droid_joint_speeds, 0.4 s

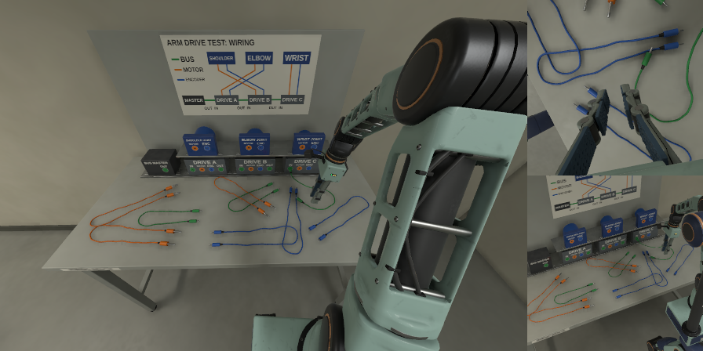R joints 16 24 7 107 8 51 -101, 484 -37 127, -1 16 -99, 100 -6 -2, 22. Torso joints 322. Base. Camera 3 139 664, 74 3 -67, 4 -100 0

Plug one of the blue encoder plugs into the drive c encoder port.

[0.50, 0.00, 0.23, 0.34, -0.09, 0.06, -1.65, 0.84, 0.000, 0.000, 0.000, 0.000]
